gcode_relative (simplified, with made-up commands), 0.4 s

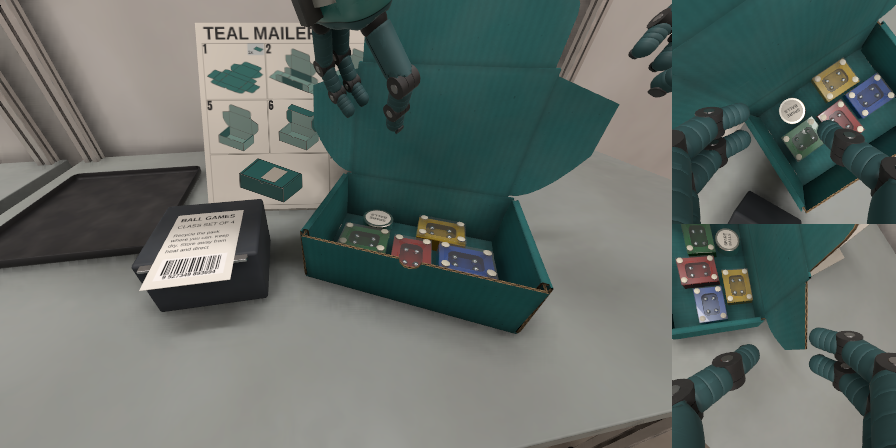R 518 -177 236, 36 39 -85, 93 -20 31, 37, tips 0 -28 145, 12 27 146, -12 27 146. L 501 70 187, 40 -22 -89, -64 -77 -10, 51, tips 0 35 146, 12 -34 147, -12 -34 146. Base. Head 16 37. Camera 192 24 257, 77 22 -60, 27 -96 0

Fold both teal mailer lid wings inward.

T1 G91 G1 X0.0 Y0.0 Z0.0 A0.0 B0.0 C0.0 S37.9
T2 G91 G1 X19.7 Y66.2 Z42.9 A3.1 B-3.3 C-23.8 S39.9
T2 M100 (thumb) 0.0 -2.5 0.6
T2 M100 (index) 0.0 2.6 0.8
T2 M100 (middle) 0.0 2.2 0.9
